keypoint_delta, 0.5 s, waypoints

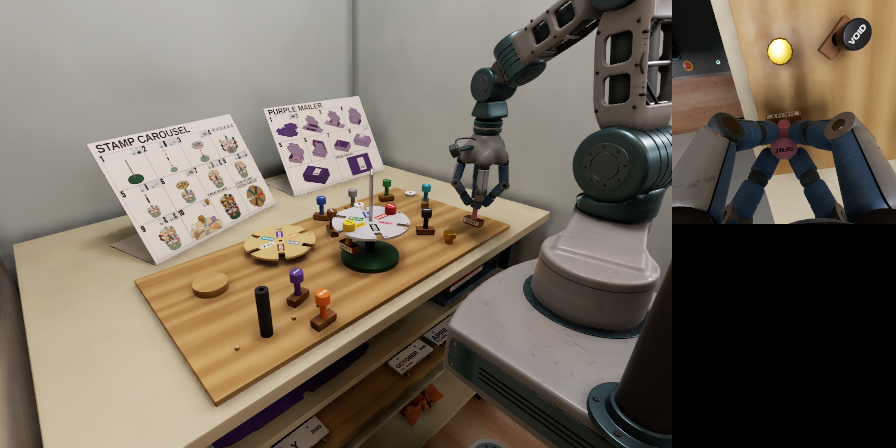R 332 347 846, 0 100 0, 25 0 97, 20, tips 0 -19 158, 19 0 157, 0 20 158, -20 0 158. Base. Camera 452, -1 43 90, 100 2 0

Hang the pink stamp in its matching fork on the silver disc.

R436473444524500518474500481t500514493i483500491m500480489r519500490 B500500500
